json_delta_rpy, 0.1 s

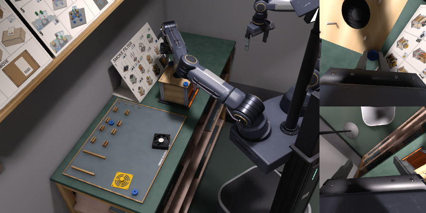R 362 -106 327, 0 0 -100, 0 100 0, 110. L 661 227 176, 0 0 -100, 58 81 0, 27. Base. Camera -674 1019 1345, 64 -33 -70, -52 -85 -7

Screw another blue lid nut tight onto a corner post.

{"left": {"position": {"x": -0.1, "y": -0.4, "z": -0.1}, "rotation": {"roll": -0.1, "pitch": 0.1, "yaw": -11.9}, "grip": 0.00}}
